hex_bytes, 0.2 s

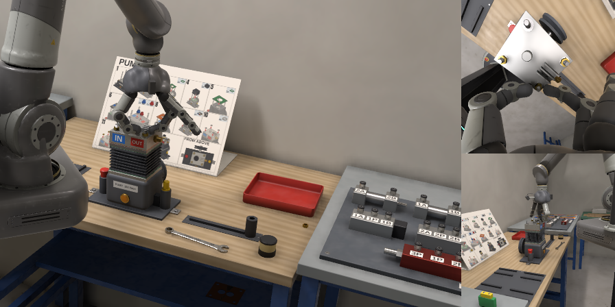R -160 598 1504, 1 100 -1, 94 0 33, 18, tips 0 -22 158, 30 125 157, 0 19 160, -30 124 157. Base. Camera 1596, 4 39 92, 100 -9 0

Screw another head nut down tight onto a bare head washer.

8047FE83C80A806788E26800800800800800800800800800800800800800800800
